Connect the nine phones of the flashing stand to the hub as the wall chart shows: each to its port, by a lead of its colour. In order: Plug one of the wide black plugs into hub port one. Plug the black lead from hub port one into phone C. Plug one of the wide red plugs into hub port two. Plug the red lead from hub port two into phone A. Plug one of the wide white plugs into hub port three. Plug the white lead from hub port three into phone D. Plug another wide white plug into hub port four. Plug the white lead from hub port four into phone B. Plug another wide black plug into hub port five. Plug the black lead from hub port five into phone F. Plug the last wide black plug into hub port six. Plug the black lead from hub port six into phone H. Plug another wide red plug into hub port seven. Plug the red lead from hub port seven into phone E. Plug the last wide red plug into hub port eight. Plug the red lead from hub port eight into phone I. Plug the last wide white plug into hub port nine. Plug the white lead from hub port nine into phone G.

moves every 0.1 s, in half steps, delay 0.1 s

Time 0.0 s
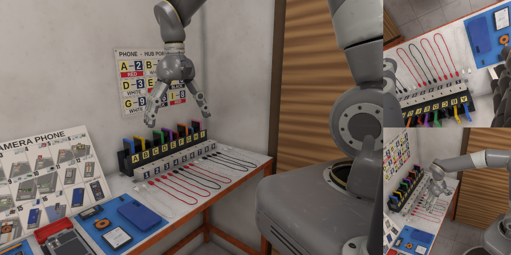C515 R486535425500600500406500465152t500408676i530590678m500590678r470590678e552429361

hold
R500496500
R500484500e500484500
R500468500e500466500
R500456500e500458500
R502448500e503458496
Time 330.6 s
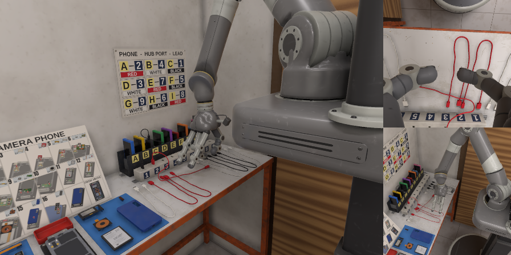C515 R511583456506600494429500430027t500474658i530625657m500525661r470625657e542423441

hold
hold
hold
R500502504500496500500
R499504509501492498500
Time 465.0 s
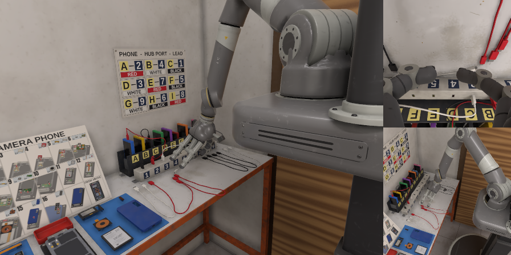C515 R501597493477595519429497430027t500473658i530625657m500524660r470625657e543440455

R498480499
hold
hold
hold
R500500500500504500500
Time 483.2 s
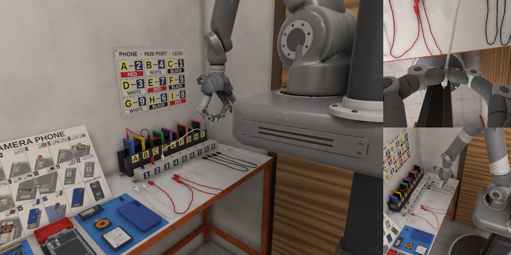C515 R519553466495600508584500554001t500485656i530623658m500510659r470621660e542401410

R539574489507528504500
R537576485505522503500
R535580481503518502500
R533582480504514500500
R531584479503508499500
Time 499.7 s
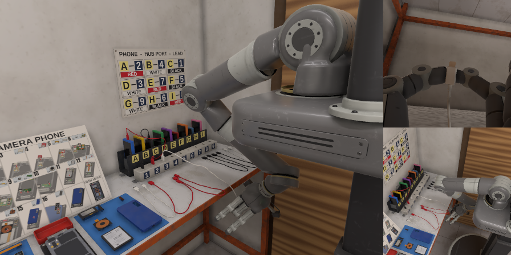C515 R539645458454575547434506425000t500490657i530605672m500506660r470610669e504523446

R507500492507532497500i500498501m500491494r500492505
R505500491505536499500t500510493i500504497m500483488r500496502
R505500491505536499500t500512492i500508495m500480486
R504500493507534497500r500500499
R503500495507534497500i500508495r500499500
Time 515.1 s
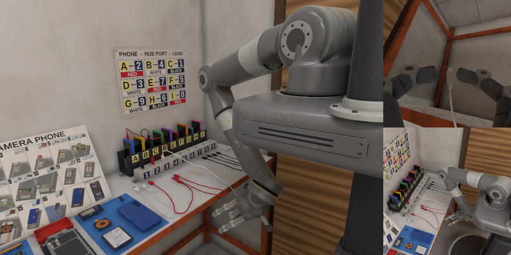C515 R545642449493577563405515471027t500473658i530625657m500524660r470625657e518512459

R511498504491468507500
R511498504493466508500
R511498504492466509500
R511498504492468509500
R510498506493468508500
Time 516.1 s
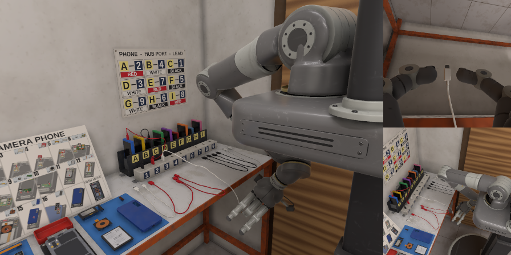C515 R548640452452582531441496419027t500473657i530625657m500524660r470625657e517514457

R495490513489468503500
R495490513489468503500
R495492513490468505500
R495492513491468507500
R495492513490468508500
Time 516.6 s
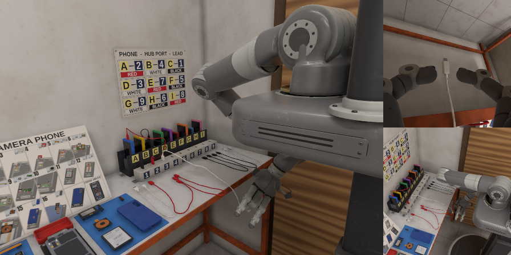C515 R547638455443582505470485406027t500473657i530625657m500524660r470625657e513515455

R495492513490468508500
R496492514490468508500
R495492513492472509500e509514501
R497494510495478509500
R497496505496484507500
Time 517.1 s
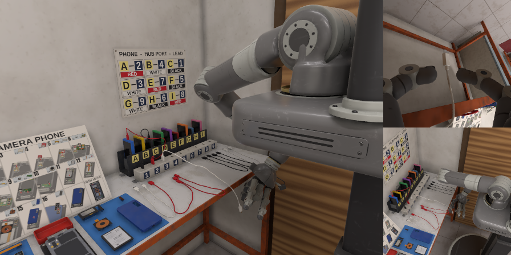C515 R545635458438576481500476403027t500473657i530625657m500524660r470625657e515517455

hold
hold
R500500500
hold
R500502500
R498506499503496499500
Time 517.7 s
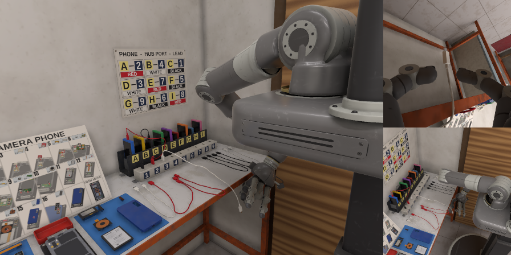C515 R545635458438575477505474403027t500473657i530625657m500524660r470625657e516518456

R499512497507492500500
R497520493512488503500
R493524491514486504500
R486518492511488502500
R482510491507494500500
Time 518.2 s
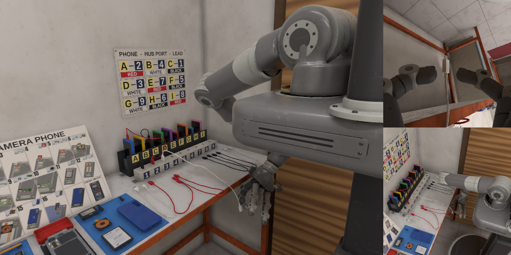C515 R544640457439576477515483403027t500473657i530625657m500524660r470625657e515522454

R485504493
R490502497
R494500499
hold
hold
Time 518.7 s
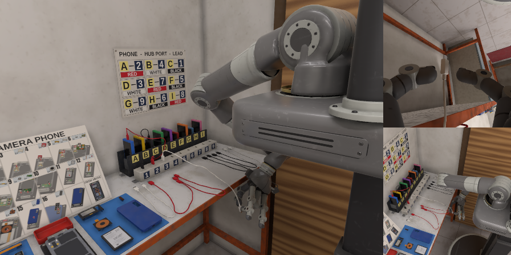C515 R541641455439576478517485402027t500473657i530625657m500524660r470625657e511522451

hold
Rt500505500m500495500
hold
Rm500495500
Rt500504500m500495500
Rm500495500
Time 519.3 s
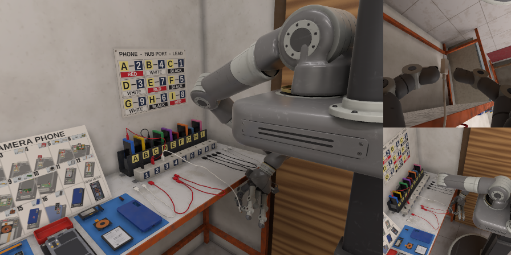C515 R541641455439576478517485402018t500478657i530625657m500519660r470625657e511522451

Rt500503500m500495500
Rt500504500m500495500
Rt500504500m500495500
Rt500504500m500495500
Rt500499500m500499500
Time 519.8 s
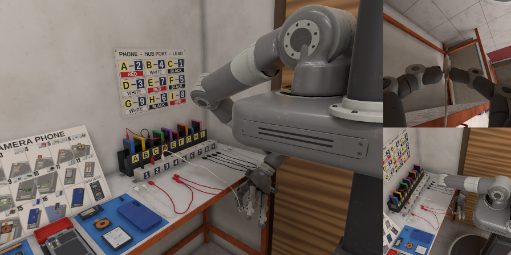C515 R541641455439576478517485402007t500482658i530625657m500512660r470625657e511522451

Rt500504497i500497503m500492495r500497503
Rt500509494i500493506m500485490r500493506
Rt500513492m500480486r500493506
Ri500492506m500482488r500492506
Rt500513494i500492506m500480488r500492506
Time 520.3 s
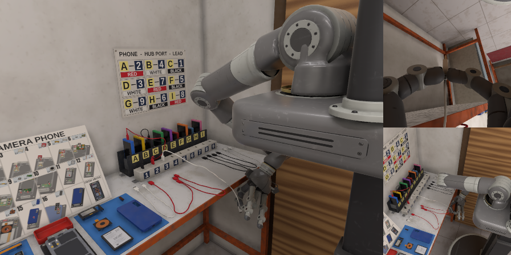C515 R541641455439576478517485402001t500484656i530619662m500509659r470619662e511522451

Ri500492506r500492506
Ri500492505m500480487r500492505
Ri500492505r500492505
Rt500512493i500492505m500479486r500492505
Ri500512491r500512491
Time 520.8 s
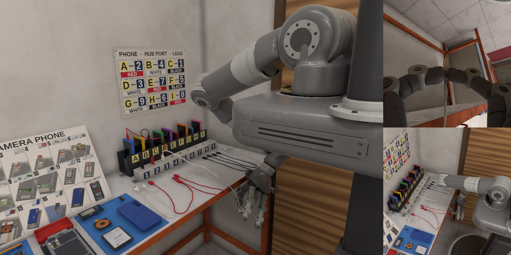C515 R541641455439576478517485402001t500485657i530607670m500509660r470607670e511522451

Ri500513491r500513491
hold
Ri500511491r500511491
Ri500509493r500509493
hold
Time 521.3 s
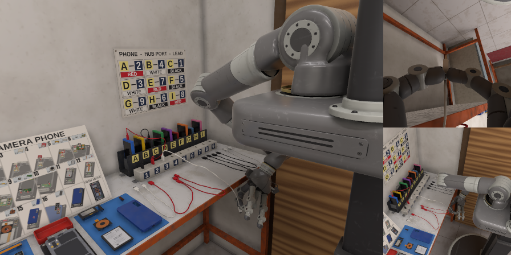C515 R541641455439576478517485402001t500485657i530621660m500509660r470621660e511522451

hold
hold
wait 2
R504494498
R507488492
R513478487
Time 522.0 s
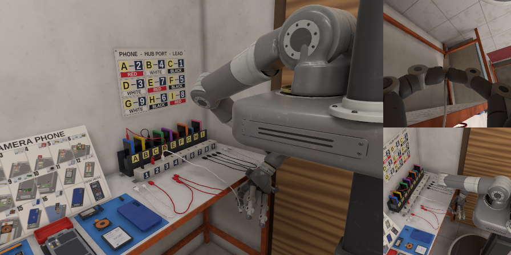C515 R541640455439576478516485402001t500485657i530626656m500509660r470625657e511522452

R516466484
R516452484
R514438485e490466505
R511424490e485454505
R505416496e487446506
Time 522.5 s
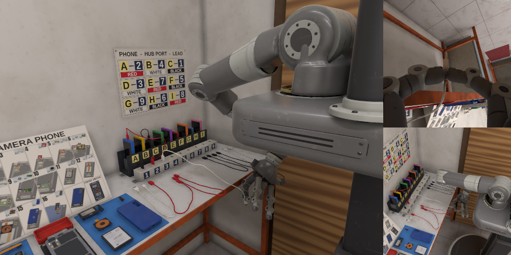C515 R545627451439577479516486402001t500485657i530626656m500509660r470625657e510515453

R496412502e482436503
R488412509499502502500e481432500
R476414521500508500500
R466420529500510500500
R457426537502514501500
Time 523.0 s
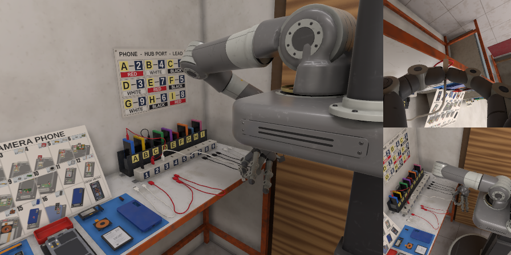C515 R542602454439577482512486402001t500485657i530626656m500509660r470625657e504497453

R450430545503516499500
R446434547503518499500e467422466
R442438549502518501500e471428464
R439442552502520501500e474430461
R439442555504520500500e476430455
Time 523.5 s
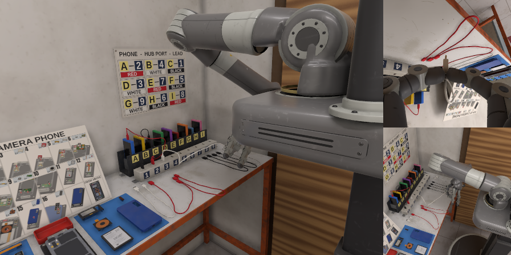C515 R527584467438578494495488401001t500485657i530626656m500509660r470625657e495474445

R438446553504520500500e477438453
R435448554503522502500e476446451
R433452558505522503500e478454452
R433456558505522503500e480458451
R433458558505522503500e482464452
